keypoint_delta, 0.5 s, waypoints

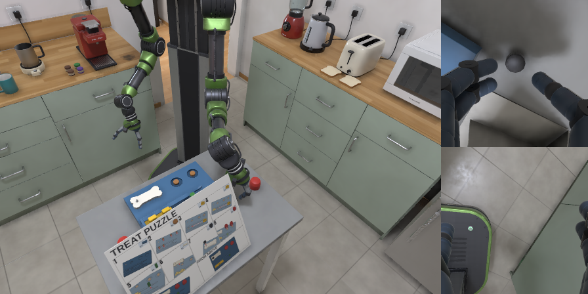R -466 1105 1116, -33 92 -20, -93 -29 21, 126, tips 0 -75 146, 12 74 147, -12 74 147. L 93 912 647, -2 100 1, 92 2 -39, 36, tips 0 27 146, 12 -26 147, -12 -26 147. Base. Camera 1826, 3 71 70, 100 -4 0

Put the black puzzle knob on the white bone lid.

R500500500t500500500i500500500m500500500 L499537501508498495501500500t500500500i500500500m500500500 B500500500
